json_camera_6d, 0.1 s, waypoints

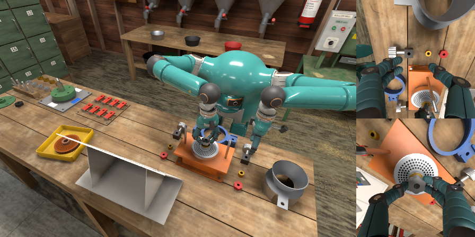R 116 91 785, 4 75 66, 95 -24 22, 27, tips 0 -22 145, 12 23 146, -12 22 147. L 305 107 750, 1 76 66, -45 59 -67, 54, tips 0 36 145, 12 -35 147, -12 -35 147. Base. Camera 726, -1 -76 -66
{"right": {"position": [0.116, 0.091, 0.785], "rotation": [-0.321, -0.619, 0.717, 0.946, -0.239, 0.218], "gripper": 0.027, "thumb": [0.000, -0.022, 0.145], "index": [0.012, 0.023, 0.146], "middle": [-0.012, 0.022, 0.147]}, "left": {"position": [0.305, 0.107, 0.750], "rotation": [0.895, 0.288, -0.342, -0.447, 0.589, -0.673], "gripper": 0.054, "thumb": [0.000, 0.036, 0.145], "index": [0.012, -0.035, 0.147], "middle": [-0.012, -0.035, 0.147]}, "base": [0.000, 0.000, 0.000]}

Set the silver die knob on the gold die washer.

{"right": {"position": [0.120, 0.088, 0.785], "rotation": [-0.409, -0.596, 0.691, 0.912, -0.296, 0.285], "gripper": 0.041, "thumb": [0.000, -0.032, 0.145], "index": [0.012, 0.032, 0.146], "middle": [-0.012, 0.032, 0.147]}, "left": {"position": [0.305, 0.107, 0.750], "rotation": [0.895, 0.286, -0.342, -0.445, 0.587, -0.676], "gripper": 0.054, "thumb": [0.000, 0.036, 0.145], "index": [0.012, -0.035, 0.147], "middle": [-0.012, -0.036, 0.147]}, "base": [0.000, 0.000, 0.000]}
